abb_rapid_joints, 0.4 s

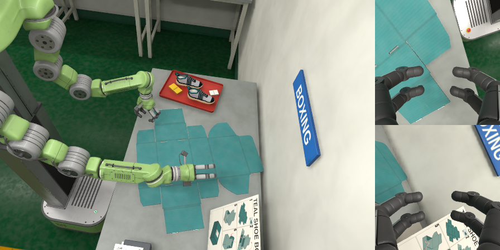R joints -3 23 12 57 65 -22 -28, 812 -90 1040, 93 33 -14, 27 -39 88, 44, tips 18 -30 130, 18 30 130, -18 30 130, -18 -30 130. L joints 13 -19 45 80 58 -133 17, 438 243 880, 4 -15 -99, -93 35 -9, 44, tips 18 30 130, 18 -30 130, -18 -30 131, -18 29 130. Torso joints 791. Base. Camera 710 -596 2014, -3 59 -80, 99 15 7
T_ROB_R: MoveAbsJ [-2.8,22.5,12.4,56.8,65.1,-22.2,-27.9], vmax, fine, tool0;
T_ROB_R: g_MoveTo 43.6;
T_ROB_R: Set_thumb [18.4,-30.1,130.3];
T_ROB_R: Set_index [18.4,29.6,130.2];
T_ROB_R: Set_middle [-18.4,29.6,130.2];
T_ROB_R: Set_ring [-18.4,-29.6,130.2];
T_ROB_L: MoveAbsJ [13.4,-18.7,44.5,79.7,58.1,-132.9,17.2], vmax, fine, tool0;
T_ROB_L: g_MoveTo 43.7;
T_ROB_L: Set_thumb [18.4,30.2,130.4];
T_ROB_L: Set_index [18.4,-29.5,130.3];
T_ROB_L: Set_middle [-18.4,-29.7,130.5];
T_ROB_L: Set_ring [-18.4,29.5,130.4];
Set_torso [790.8];
Set_base [0.0,0.0,0.0];

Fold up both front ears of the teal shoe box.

T_ROB_R: MoveAbsJ [0.7,24.0,10.9,56.4,62.0,-56.2,-44.2], vmax, fine, tool0;
T_ROB_R: g_MoveTo 43.7;
T_ROB_R: Set_thumb [18.4,-29.4,130.8];
T_ROB_R: Set_index [18.4,29.8,130.3];
T_ROB_R: Set_middle [-18.4,29.8,130.3];
T_ROB_R: Set_ring [-18.4,-29.8,130.3];
T_ROB_L: MoveAbsJ [11.8,-16.6,38.7,81.3,56.2,-128.2,-3.0], vmax, fine, tool0;
T_ROB_L: Set_thumb [18.4,29.5,130.3];
T_ROB_L: Set_index [18.4,-30.0,130.2];
T_ROB_L: Set_middle [-18.4,-30.0,130.0];
T_ROB_L: Set_ring [-18.4,30.0,130.2];
Set_base [-0.1,0.0,0.0];
